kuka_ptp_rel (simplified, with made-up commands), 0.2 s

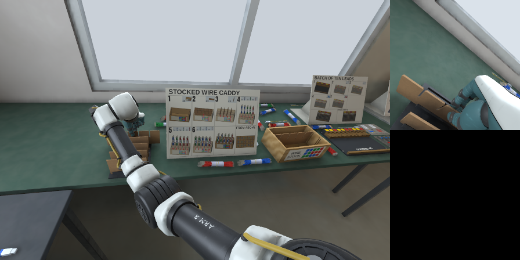R joints 62 -4 59 -22 -81 30, 717 -248 856, 0 0 -100, 86 -51 0, 0, tips 14 40 124, 19 52 125, 5 52 125, -10 40 61, -21 38 55. Torso joints 231. Base. Head -40 32. Camera 132 -60 1338, 57 -55 -61, -64 -76 9

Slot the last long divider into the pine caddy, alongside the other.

PTP_REL {A1 1.69, A2 -0.02, A3 1.31, A4 0.17, A5 -2.81, A6 -1.01}
